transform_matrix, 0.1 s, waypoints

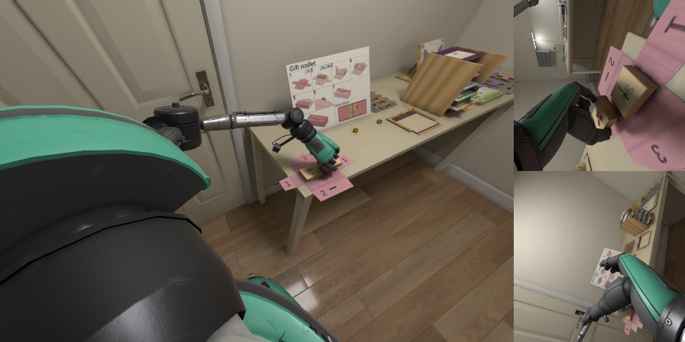R 466 -173 419, -3 98 17, 99 5 -11, 96, tips 15 -12 123, 21 106 124, 4 106 125, -13 107 122, -28 104 102. L 576 200 43, 62 -21 -76, 38 92 6, 32, tips 15 -15 124, 15 -78 126, 6 -45 63, -10 -43 56, -22 -42 51. Base. Head 45 45. Camera 102 57 515, 43 50 -75, 70 -71 -7
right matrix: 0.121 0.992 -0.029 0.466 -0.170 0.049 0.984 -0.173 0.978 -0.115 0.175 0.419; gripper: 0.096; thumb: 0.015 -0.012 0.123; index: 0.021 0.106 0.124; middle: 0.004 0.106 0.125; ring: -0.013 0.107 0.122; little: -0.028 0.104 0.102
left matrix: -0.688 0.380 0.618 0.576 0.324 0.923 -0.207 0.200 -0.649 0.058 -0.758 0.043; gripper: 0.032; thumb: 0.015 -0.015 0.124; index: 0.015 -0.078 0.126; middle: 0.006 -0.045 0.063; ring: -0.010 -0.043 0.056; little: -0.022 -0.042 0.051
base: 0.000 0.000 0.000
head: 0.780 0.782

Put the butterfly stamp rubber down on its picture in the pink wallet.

right matrix: 0.122 0.992 -0.027 0.466 -0.169 0.047 0.984 -0.173 0.978 -0.115 0.174 0.419
left matrix: -0.688 0.380 0.618 0.576 0.324 0.923 -0.207 0.205 -0.650 0.058 -0.758 0.032; gripper: 0.017; thumb: 0.015 -0.030 0.122; index: 0.016 -0.063 0.123; middle: 0.006 -0.044 0.063; ring: -0.010 -0.044 0.055; little: -0.021 -0.042 0.051
head: 0.778 0.781
